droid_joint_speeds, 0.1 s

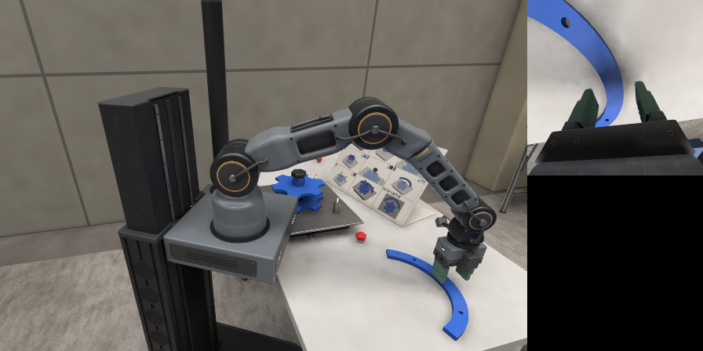R joints -10 61 73 0 46 76, 610 102 44, 0 0 -100, 91 41 0, 59. Torso joints 578. Base. Camera 306 -607 607, -26 87 -42, 96 29 0

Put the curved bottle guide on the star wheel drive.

[0.00, 0.03, 0.05, 0.00, -0.08, 0.00, 0.37, 0.000, 0.000, 0.000, 0.00]
